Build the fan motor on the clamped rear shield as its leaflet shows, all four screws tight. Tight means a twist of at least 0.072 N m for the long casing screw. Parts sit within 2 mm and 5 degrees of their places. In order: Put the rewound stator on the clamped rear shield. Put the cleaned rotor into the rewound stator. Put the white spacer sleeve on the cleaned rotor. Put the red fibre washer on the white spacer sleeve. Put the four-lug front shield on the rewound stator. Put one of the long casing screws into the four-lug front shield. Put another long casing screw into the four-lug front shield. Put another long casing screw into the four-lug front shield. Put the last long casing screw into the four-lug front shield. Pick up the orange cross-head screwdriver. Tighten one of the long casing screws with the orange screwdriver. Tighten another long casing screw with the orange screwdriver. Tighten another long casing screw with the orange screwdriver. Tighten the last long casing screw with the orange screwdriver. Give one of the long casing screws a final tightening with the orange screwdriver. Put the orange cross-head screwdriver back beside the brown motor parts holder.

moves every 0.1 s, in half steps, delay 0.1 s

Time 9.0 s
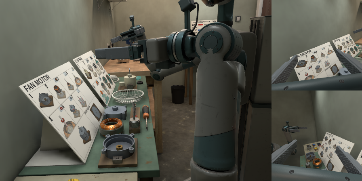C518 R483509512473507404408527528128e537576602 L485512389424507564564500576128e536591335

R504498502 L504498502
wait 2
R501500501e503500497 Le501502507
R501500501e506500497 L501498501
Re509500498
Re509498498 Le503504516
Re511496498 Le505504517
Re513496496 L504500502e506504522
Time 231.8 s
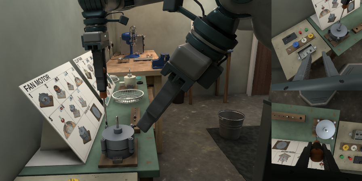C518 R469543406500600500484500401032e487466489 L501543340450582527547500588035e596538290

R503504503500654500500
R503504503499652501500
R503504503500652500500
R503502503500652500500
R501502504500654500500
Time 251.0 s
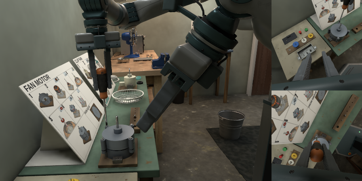C518 R469544406500600501595500532032e491485488 L501543340450582527547500588035e596538290

R503496503499496499500
R503488503499484499500
R501486501500444500500e490458507
R501488501500402500500e487446506
R501492501500368500500
R503496503500356500500
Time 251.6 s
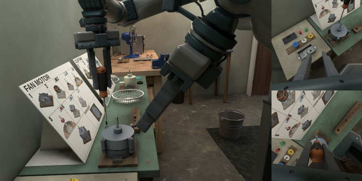C518 R469543406500600500584500554032e490481489 L501543340450582527547500588035e596537290

R500498503500352500500
R500498503500350500500
R501498501499350499500
R501498501499350499500
R504498502500350500500
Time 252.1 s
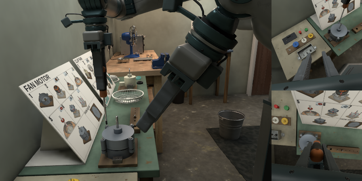C518 R469543406500600500496500600032e488475489 L501543340450582527547500588035e596537290

R504498502499350501500
R503498500499350501500
R501498501500350500500
R501498501500350500500
R501498501500350500500
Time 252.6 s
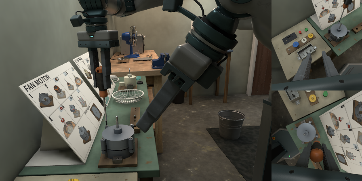C518 R469543406500600500411500546032e488472489 L501543340450582527547500588035e596537290

R503498503500350500500
R504498502500350500500
R504498502500350500500
R504498502500350500500
R501498501500350500500
